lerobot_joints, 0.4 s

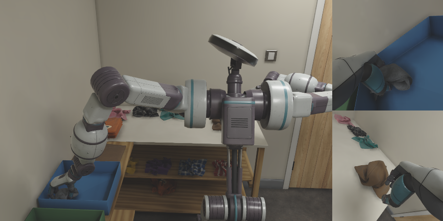R joints 104 69 -80 128 64 -61 37, 630 -222 1005, 1 0 -100, 90 44 1, 35, tips 22 30 153, 30 85 155, 6 86 155. L joints 82 145 -132 114 -3 -27 139, -151 808 828, -4 6 -100, 1 -100 -6, 20, tips 22 -37 153, 30 -76 154, 6 -78 154. Torso joints 447. Base. Camera -1295 239 1815, 91 6 -41, 6 -100 0
{"right_j1.pos": 104.4, "right_j2.pos": 69.4, "right_j3.pos": -79.6, "right_j4.pos": 127.7, "right_j5.pos": 64.5, "right_j6.pos": -60.6, "right_j7.pos": 37.1, "right_grip.pos": 29, "right_thumb_x.pos": 21.5, "right_thumb_y.pos": 30.1, "right_thumb_z.pos": 153.0, "right_index_x.pos": 29.8, "right_index_y.pos": 85.4, "right_index_z.pos": 154.7, "right_middle_x.pos": 6.1, "right_middle_y.pos": 85.7, "right_middle_z.pos": 154.8, "left_j1.pos": 81.9, "left_j2.pos": 144.8, "left_j3.pos": -131.6, "left_j4.pos": 114.1, "left_j5.pos": -2.7, "left_j6.pos": -26.8, "left_j7.pos": 139.1, "left_grip.pos": 17, "left_thumb_x.pos": 21.8, "left_thumb_y.pos": -36.7, "left_thumb_z.pos": 152.9, "left_index_x.pos": 29.9, "left_index_y.pos": -75.6, "left_index_z.pos": 154.4, "left_middle_x.pos": 6.0, "left_middle_y.pos": -78.2, "left_middle_z.pos": 154.4, "t1.pos": 447.1, "forward.pos": 0.0, "left.pos": 0.0, "turn_left.pos": 0.0}

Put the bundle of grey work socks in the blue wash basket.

{"right_j1.pos": 104.4, "right_j2.pos": 69.4, "right_j3.pos": -79.6, "right_j4.pos": 127.8, "right_j5.pos": 64.5, "right_j6.pos": -60.6, "right_j7.pos": 37.1, "right_grip.pos": 29, "right_thumb_x.pos": 21.4, "right_thumb_y.pos": 29.7, "right_thumb_z.pos": 153.2, "right_index_x.pos": 29.8, "right_index_y.pos": 85.3, "right_index_z.pos": 154.7, "right_middle_x.pos": 6.1, "right_middle_y.pos": 85.6, "right_middle_z.pos": 154.8, "left_j1.pos": 81.9, "left_j2.pos": 144.8, "left_j3.pos": -131.6, "left_j4.pos": 114.1, "left_j5.pos": -2.7, "left_j6.pos": -26.8, "left_j7.pos": 139.0, "left_grip.pos": 22, "left_thumb_x.pos": 21.3, "left_thumb_y.pos": -30.7, "left_thumb_z.pos": 153.4, "left_index_x.pos": 29.9, "left_index_y.pos": -83.1, "left_index_z.pos": 154.9, "left_middle_x.pos": 6.0, "left_middle_y.pos": -84.7, "left_middle_z.pos": 154.9, "t1.pos": 447.1, "forward.pos": 0.0, "left.pos": 0.0, "turn_left.pos": 0.0}
